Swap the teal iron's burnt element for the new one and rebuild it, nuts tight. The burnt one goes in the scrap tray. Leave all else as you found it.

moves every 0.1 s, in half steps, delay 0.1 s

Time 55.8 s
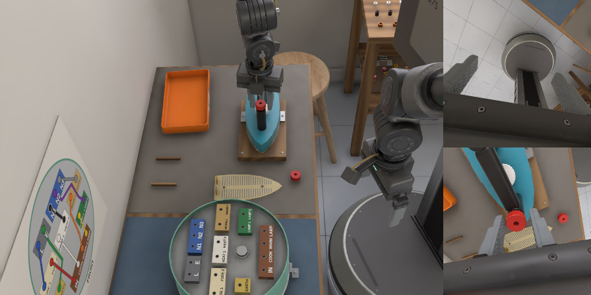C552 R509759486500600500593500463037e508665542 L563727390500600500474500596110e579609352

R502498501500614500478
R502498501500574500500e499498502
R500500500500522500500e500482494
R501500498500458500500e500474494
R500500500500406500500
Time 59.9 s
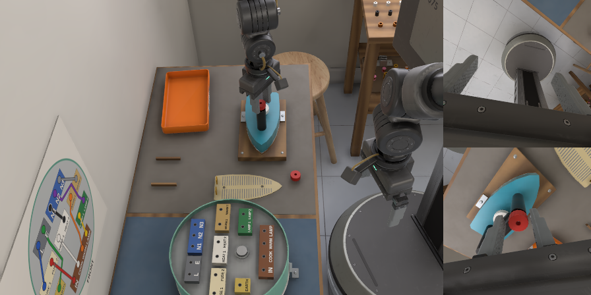C552 R509758486500600500427500431037e508655537 L563727389500600500474500596110e579609352

R499500502502616501500
R500500500502616501500
R500500500500616500500
R500500500499614502500e499508508
R500500500499616502500
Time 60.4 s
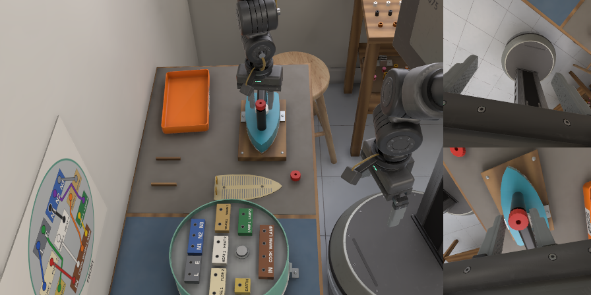C552 R509758486500600500404500529037e508657539 L563727389500600500474500596110e579609352

R503500499500614500500
R502500501500616500500e499508502
R500500500500614500500
R500498500500614500500
R500500500500610500478
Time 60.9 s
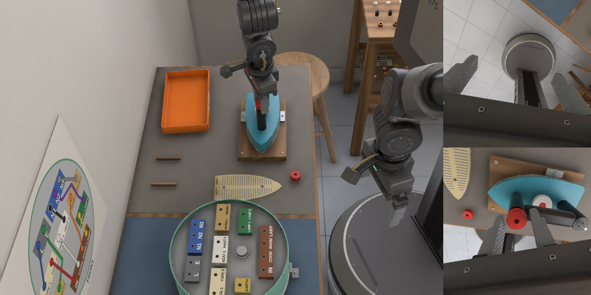C552 R509758487500600500477500597037e508660540 L563727389500600500474500596110e579609352

R500500500500572500500e499504502
R500500500500522500500
R500498500500460500500
R499498502500410500500
R499498502500388500500e501486490
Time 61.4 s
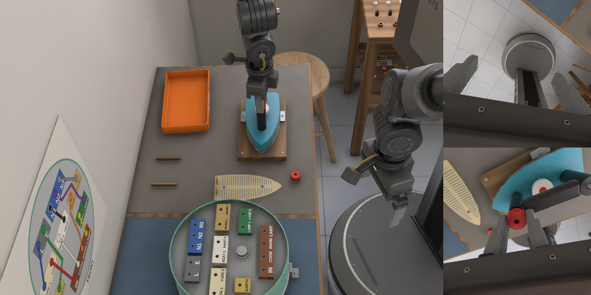C552 R509758486500600500518500598027e508661540 L563727389500600500474500596110e579609352

R500498500500382500500
R500496500500384500500
R500496500500384500500
R501496498500382500500e501486490
R501496498500382500500
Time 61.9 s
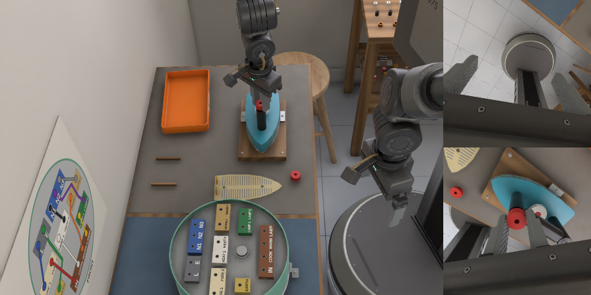C552 R509758487500600500424500565027e508658539 L562727390500600500474500596110e579609352

R503496499500382500500
R503494497500382500500e502484494
R503494497500382500500
R505494498500384500500
R505496498500384500500e501486496
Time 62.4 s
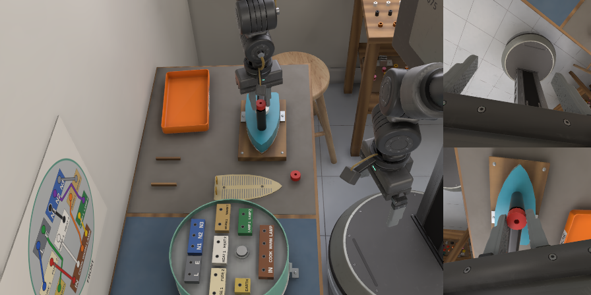C552 R508758487500600500406500465027e508655538 L562727390500600500474500596110e579609352

R505498498500382500500
R505498498501382498500
R507498498501392498500e502488494
R506498500501428498500
hold
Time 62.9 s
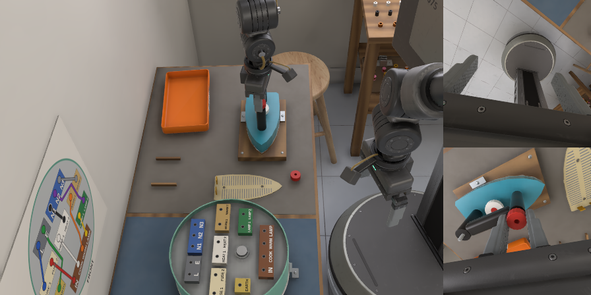C552 R508758487499600500482500402027e509652536 L562727390500600500474500596110e579609352

hold
hold
R507476498
R510458491499506497500
R520466467499518497500
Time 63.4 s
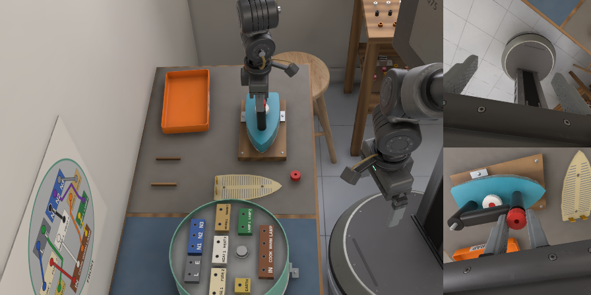C552 R508756486499600500495500400027e509650536 L562727390500600500474500596110e579609352

R525490439500530500500
R530524417502544501500
R530548405500554500500e485538396
R535564404500558500500
R535568409500558500500
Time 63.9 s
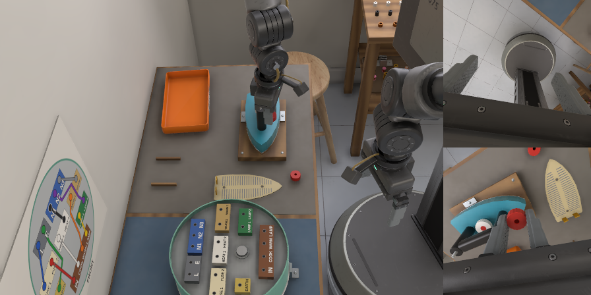C552 R515757470500600501464500407027e507652519 L563727389500600500474500596110e579609352

R534572412497558501500
R532576414497558501500
R533580416497560501500
R529582421499558502500
R524580434500544500500
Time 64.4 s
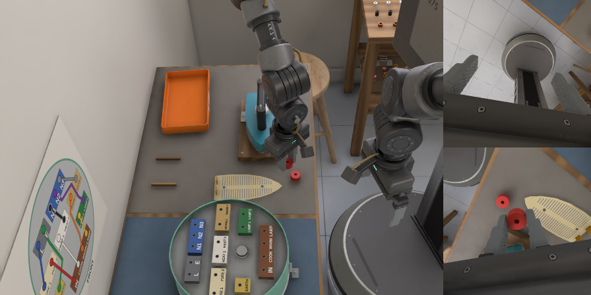C552 R523776447500600500422500438027e508672494 L563727390500600500474500596110e579609352

R517572455500526500500
R507554479497512501500
R502534494
R500524500
R499518502500500500514
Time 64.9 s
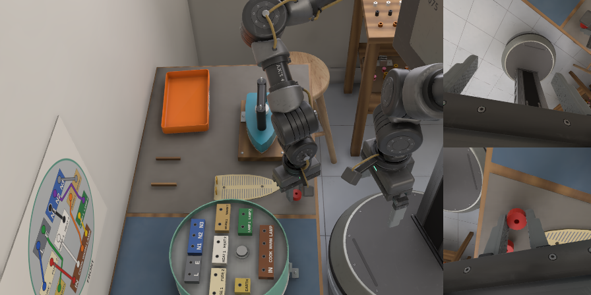C552 R527793436500600500410500457027e512688483 L563727389500600500474500596110e579609352

R500512500
hold
hold
R499498502
hold
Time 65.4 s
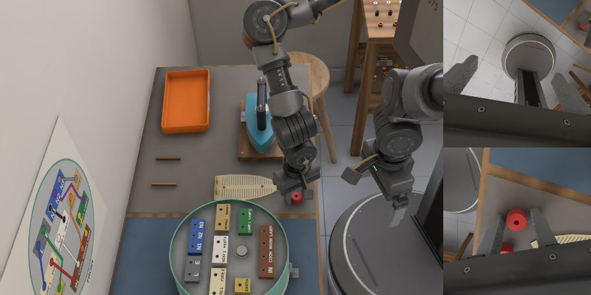C552 R527796436500600500410500457041e513690483 L563727389500600500474500596110e579609352

hold
hold
R498478506
R495452515500502500500
R488430540500508500500
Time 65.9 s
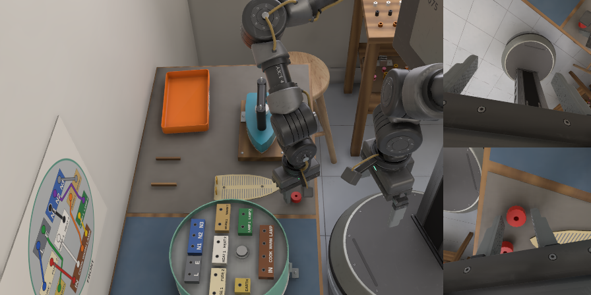C552 R527792437500600500410500457041e512688484 L563727389500600500474500596110e579609352

R483420564500516500500e473430567
R479418580500520500500
R477420585500522500506
R477424587501522498500
R475426591503522499500
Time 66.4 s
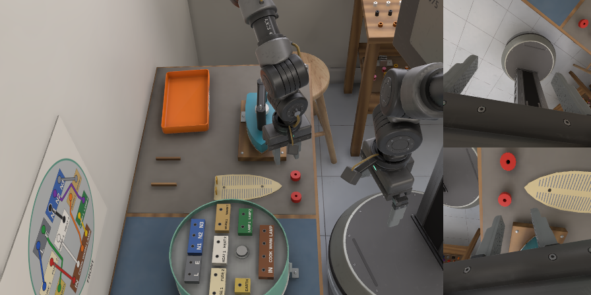C552 R522772455499600499404499472045e506672502 L563727390500600500474500596110e578609352

R475428593503522499500
R473434597501522498500
R473440598500522500500e516450613
R471448604500524500500e525458612
R471470604502522501500e527476606
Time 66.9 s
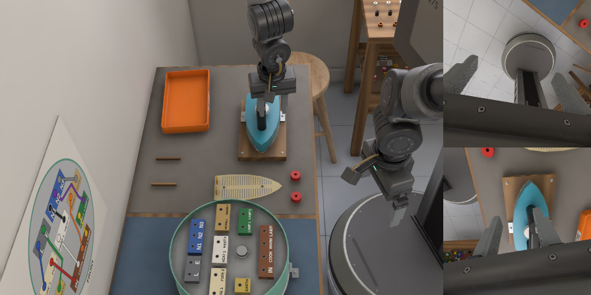C552 R515754480499600499400499492047e507657531 L563727390500600500474500596110e579609352

R472496600503520499500
R481540574501516498500
R488574542500510500500
R492576518502506501500
R498560506
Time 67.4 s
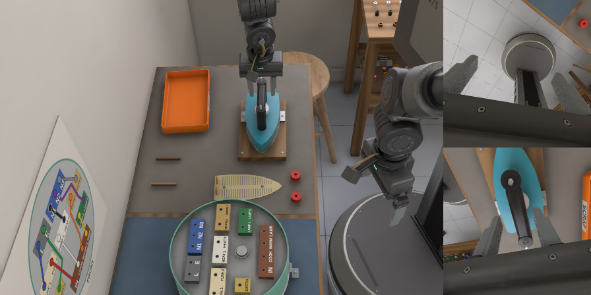C552 R510762500500600500400500507047e511660552 L563727390500600500474500596110e579609352

R501538498
R503524499499500502464
R500510500
R500504500
hold
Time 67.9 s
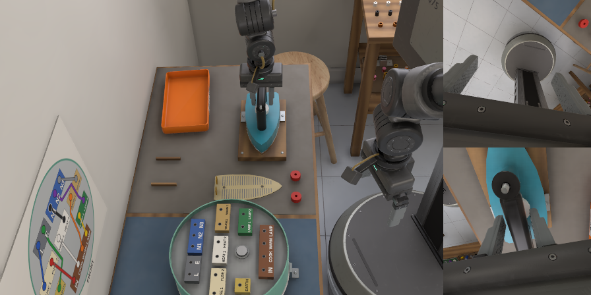C552 R510769500499600500400499508030e510668551 L563727390500600500474500596110e579609352

hold
hold
hold
hold
R503476499
R503452499e506460502
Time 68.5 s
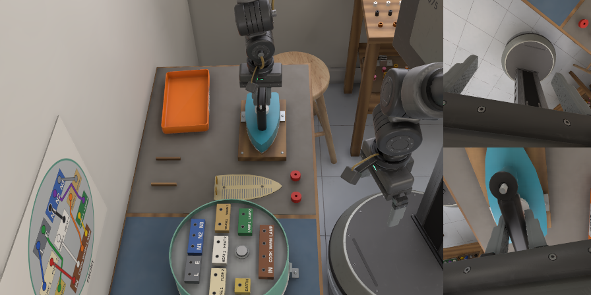C552 R509769500499600500400499508024e510668551 L562727390500600500474500596110e579609352

R503428499
R503414499
R503408499
R500410500
R492416504
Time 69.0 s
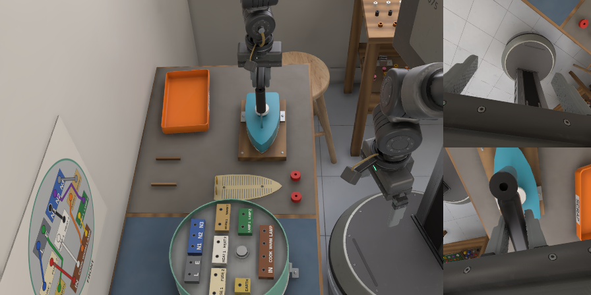C552 R509749500499600500400499508024e513655554 L562727390500600500474500596110e579609352

R482430511e522452516
R461472523e513482517
R442518533e503516516
R432560538e492542510
R433582536e487554506
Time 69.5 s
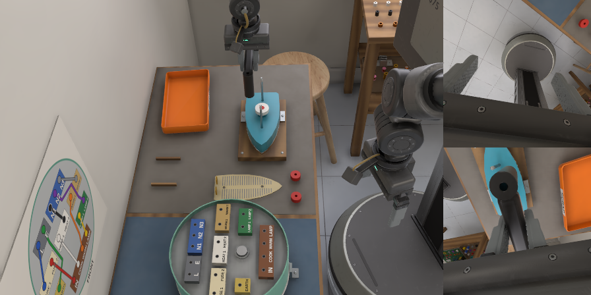C552 R500741505500600500400500508024e517648558 L563727389500600500474500596110e579609352

R440596533e484560499
R448598529
R456602525
R463604521
R474598514
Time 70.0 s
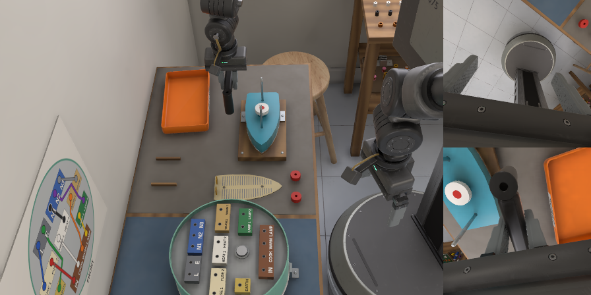C552 R486767513500600500400500508024e513663558 L563727389500600500474500596110e579609352

R485582506
R496556501e494546494
R501534498e498538499
R502520501
R502518501500500500514
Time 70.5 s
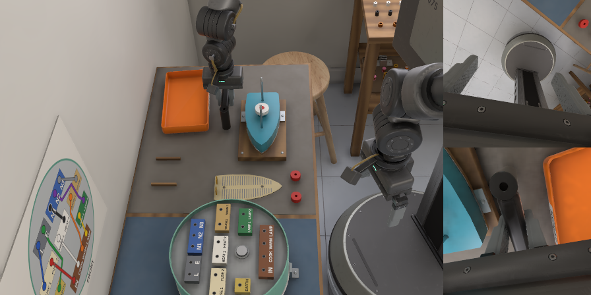C552 R483783514500600500400500508024e511677555 L563727389500600500474500596110e579609352

hold
hold
R501500498
hold
R500500500
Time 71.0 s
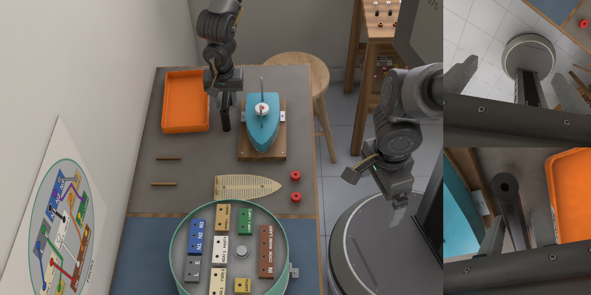C552 R483785514500600500400500508038e511679555 L563727389500600500474500596110e579609352

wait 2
R500476500
R503448499
R511418493
R525402488
R547406474
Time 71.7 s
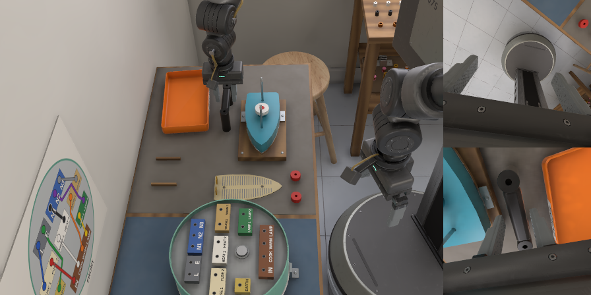C552 R484776514500600500400500508038e512673557 L562727390500600500474500596110e579609352

R570428461501500498520
R588464452e498472489
R594502447
R578536457
R555552470
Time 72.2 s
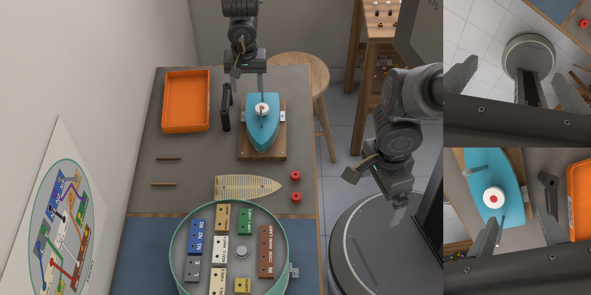C552 R502761504500600500400499508058e513664556 L563727390500600500474500596110e579609352

R529558484498502499500
R510552495
R502538501500500500500
R500524500
R500512500
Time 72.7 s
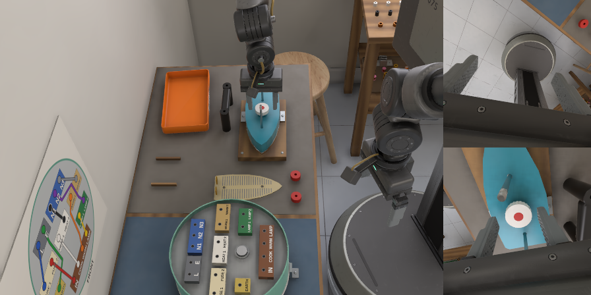C552 R510774500500600500400500508058e510674551 L563727390500600500474500596110e579609352

R500504500
hold
R500498500500500500466
hold
R500500500
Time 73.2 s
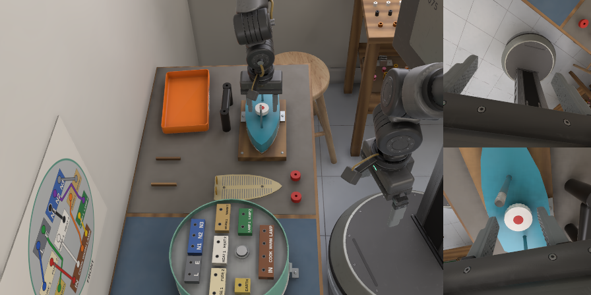C552 R510776500500600500400500508053e510675551 L563727390500600500474500596110e579609352

hold
hold
hold
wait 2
R500476500
R500450500
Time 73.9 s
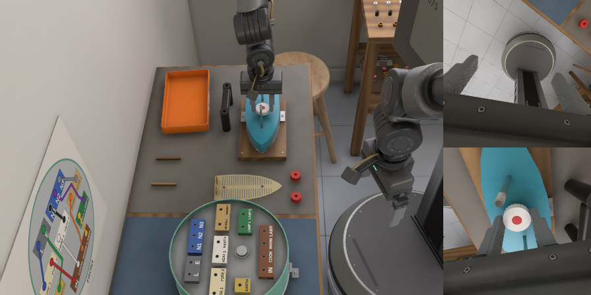C552 R510776500500600500400500508039e510675551 L563727390500600500474500596110e579609352

R501426498
R499414504500504500500e511436512
R489406520500520500500e520430528
R476414540500536500500
R459450564500546500500
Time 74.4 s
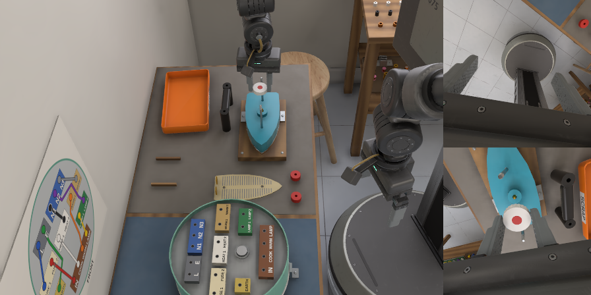C552 R508755502499600500402499518039e513661556 L563727389500600500474500596110e579609352

R445490587501552498500
R440524596501554498500
R441544594500556500500
R445558587501556503500e521532539
R447564581501554503500
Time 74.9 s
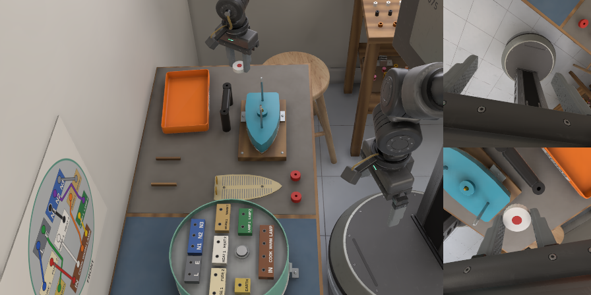C552 R494757525501600500421501561039e521663572 L563727390500600500474500596110e579609352

R450572578501554503500
R453580575499554502500
R455588569499554502500
R460592560501552503500
R471590541502538501500
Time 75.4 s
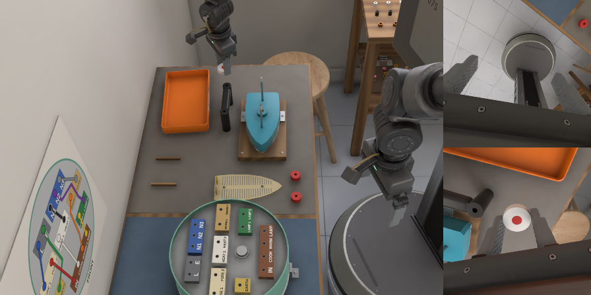C552 R482777545500600500460501592039e523674576 L563727390500600500474500596110e580609352

R484580522499520502500
R493556508499508502500
R497536501
R499524497
R501520498502500501514
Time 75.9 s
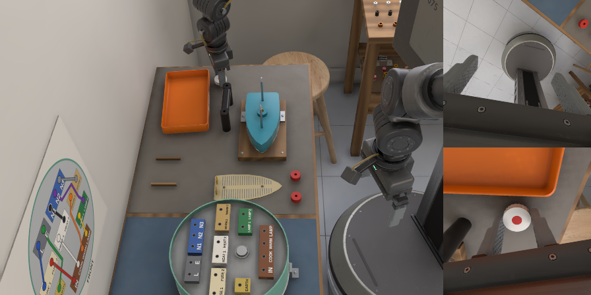C552 R478793549500600500474500597039e521685573 L563727390500600500474500596110e580609352

hold
R500504500
R500500500
hold
hold
R501476498500498500500
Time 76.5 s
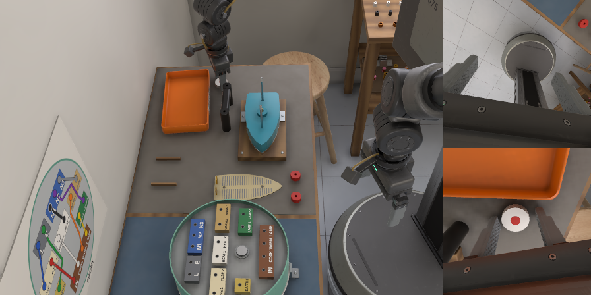C552 R478795549500600500474500597053e521687572 L563727390500600500474500596110e580609352

R504450493500494500500
R514422477500482500500e509448518
R524406462500468500500e509438516
R533400448500458500500e507436511
R538406437500454500500
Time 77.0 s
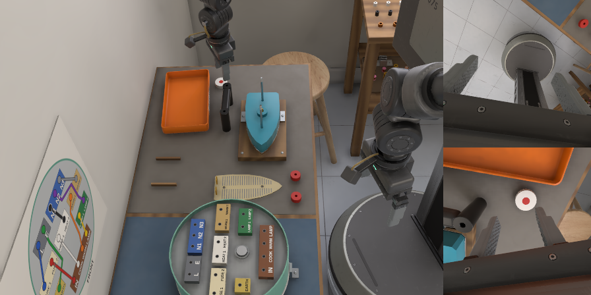C552 R482778544499600500459499591053e523677575 L563727390500600500474500596110e579609352

R542412428499452497500
R546420427501452498540
R548426421501452498540
R552432414501452498540e483454464
R557448407501452498540e475460449
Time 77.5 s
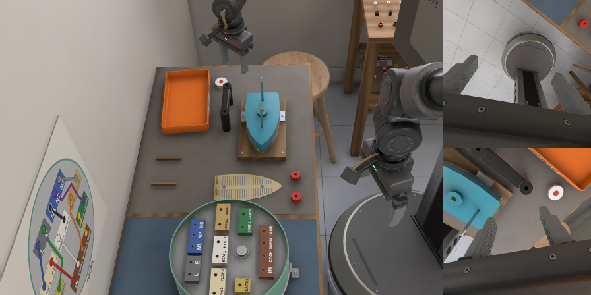C552 R493756525499600500424499565071e522664574 L563727390500600500474500596110e578609352

R558468404501452498532e469470441
R555508407501454498500e462496432
R550546416499452497500e459524427
R538582439499452497500e464548437
R524602460498456499500
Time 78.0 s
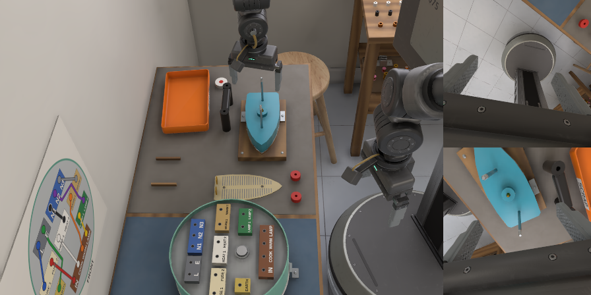C552 R507757501500600500404500527110e514661557 L563727389500600500474500596110e579609352

R513602481500470500500
R504594493500482500500
R501574498
R500554500
R500536500
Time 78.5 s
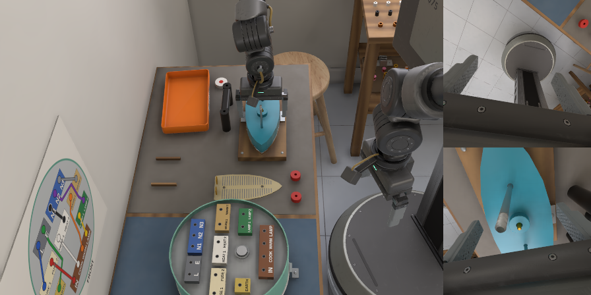C552 R509781497500600501400500507110e509677548 L563727390500600500474500596110e579609352

R502524501499500502474
hold
R500504500
hold
hold
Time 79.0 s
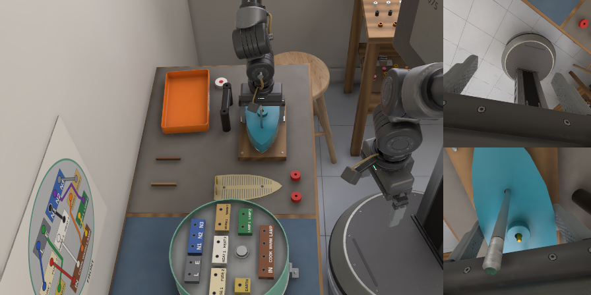C552 R509785497499600500400499507096e509682548 L563727390500600500474500596110e579609352

hold
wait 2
R502476501
R502448501
R503422499e502440511 Le499500502
R503408499e504430508
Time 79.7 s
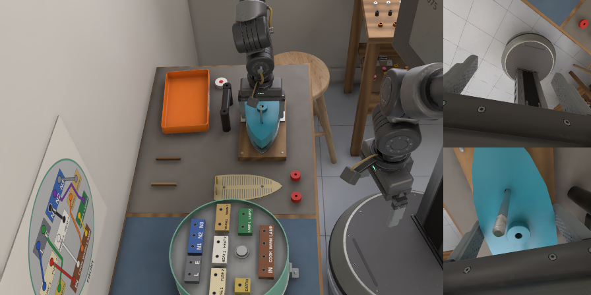C552 R509778498500600500400499507096e509678549 L562727390500600500474500596110e579609352

R503404499e507428511
R502404501
R502402501500502500500
R502404507500508500500
R504408533501532498500e531436544
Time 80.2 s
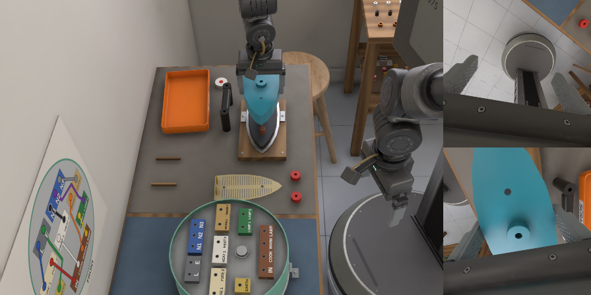C552 R510753498499600500400499508096e511661552 L563727390500600500474500596110e579609352

R504422563500556500500e547434567
R508454594500572500500e557462587
R511492611500578500500e561502601
R509528617501580498500e560534603
R506550612500580500500e560550597
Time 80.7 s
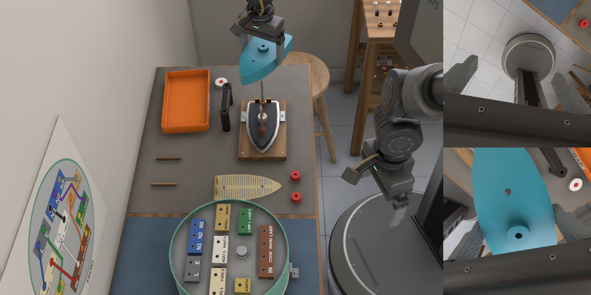C552 R512741519500600500420500561096e524650571 L563727390500600500474500596110e579609352

R508568600500578500500
R508580587502578501500
R506594574502580501500
R505602561502576501500
R504606539500560500500e511568517
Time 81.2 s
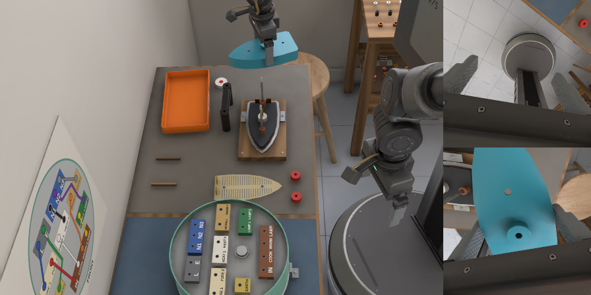C552 R513762542500600500481500598096e537665590 L563727390500600500474500596110e579609352

R501606522499542502500e503566503
R499596508499522502500
R500582500
R499554496
R501534496
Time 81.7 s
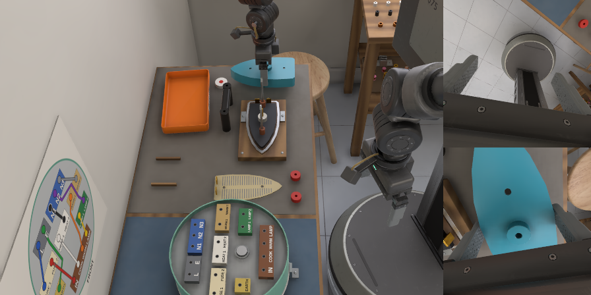C552 R514787547500600500508500600096e537680591 L563727390500600500474500596110e580609352

R501522498
R500518500500500500514
R500510500
hold
hold
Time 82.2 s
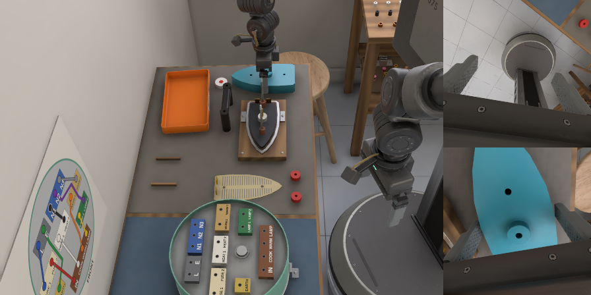C552 R514792547500600500508500600110e535684589 L563727390500600500474500596110e579609352

hold
hold
R501478498500498500500
R500456494500490500500
R498434474500466500500
R497422453500440500500
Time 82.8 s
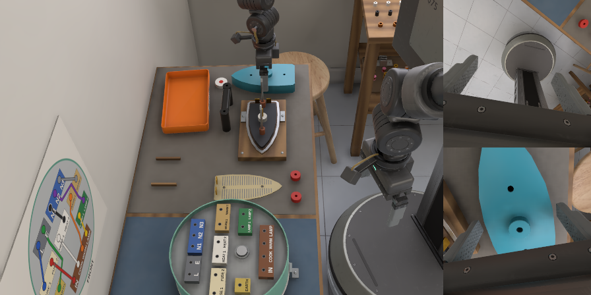C552 R514788546500600500505500600110e536682590 L562727390500600500474500596110e579609352

R494420430500422500500
R492428417501416498482e448458447
R491436408503414499500e438454433
R493442403502412501500e439456424
R494446401500412500500e444458417
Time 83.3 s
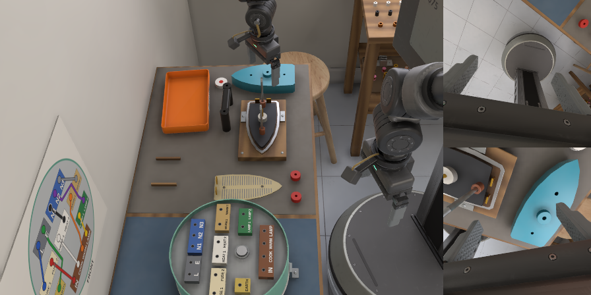C552 R512769528500600500442500581104e526671580 L563727390500600500474500596110e579609352

R494448401501414498500
R493454403501418498500
R493462409500426500500
R495470428498452499500
R496480450498476499500
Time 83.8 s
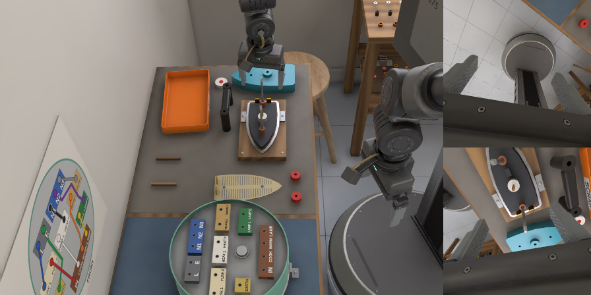C552 R510756503500600501402499519092e513662557 L563727389500600500474500596110e579609352

R498490476500492500500
hold
hold
hold
R498520499
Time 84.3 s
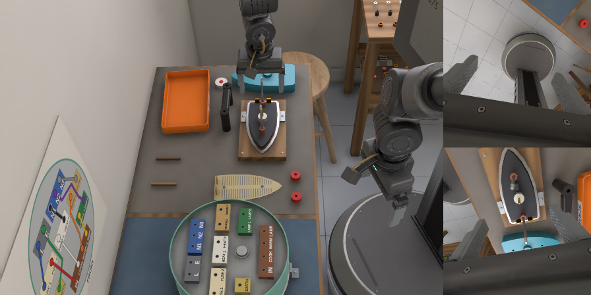C552 R510753496500600500400500507092e511660551 L563727390500600500474500596110e579609352

R496544499498500499500
R498570499
R497584501e491552489
R499588502
R500586500
